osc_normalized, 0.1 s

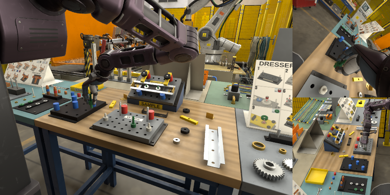R 305 34 98, 0 1 -100, 13 99 1, 12, tips 12 24 104, 21 49 106, 5 49 105, -8 35 48, -18 34 44. Base. Camera -230 -433 366, 87 36 -34, 39 -92 2

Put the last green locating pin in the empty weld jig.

[0.003, -0.137, 0.002, 0.006, 0.005, 0.031, 0.99, 0.000, 0.000, 0.000, 0.000, 0.000, 0.000, 0.000, 0.000, 0.000, 0.000, 0.000, 0.000, 0.000, 0.000, 0.000, 0.000, 0.000, 0.000]
